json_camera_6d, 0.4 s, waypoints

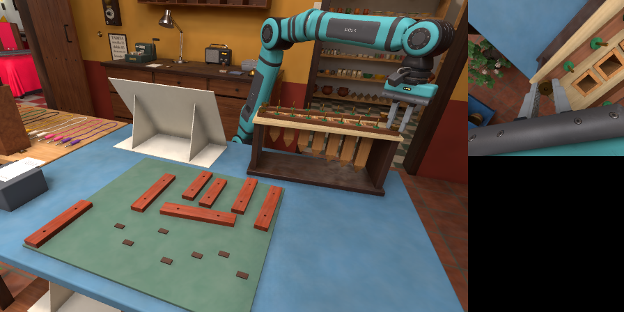R 459 -86 722, -4 88 47, -68 -37 63, 22. Base. Camera 1248, 4 -88 -47
{"arm": {"position": [0.459, -0.086, 0.722], "rotation": [-0.732, 0.289, -0.617, -0.680, -0.369, 0.633], "gripper": 0.022}, "base": [0.000, 0.000, 0.000]}

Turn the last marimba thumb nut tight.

{"arm": {"position": [0.459, -0.086, 0.723], "rotation": [-0.996, -0.079, 0.051, 0.082, -0.464, 0.882], "gripper": 0.017}, "base": [0.000, 0.000, 0.000]}
